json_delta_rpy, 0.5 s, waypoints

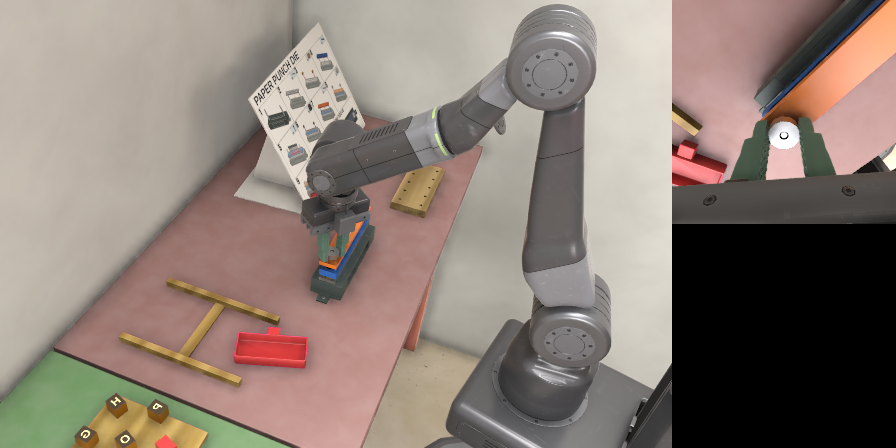R 473 58 102, 0 0 -100, -45 -89 0, 25. Base. Camera 18 801 908, 40 -65 -65, -82 -57 7

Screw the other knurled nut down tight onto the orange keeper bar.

{"arm": {"position": {"x": 0.0, "y": 0.4, "z": -0.6}, "rotation": {"roll": 0.0, "pitch": -0.1, "yaw": -63.6}, "grip": 0.00}, "base": {"forward": 0.1, "left": 0.1, "turn_left": 0.0}}
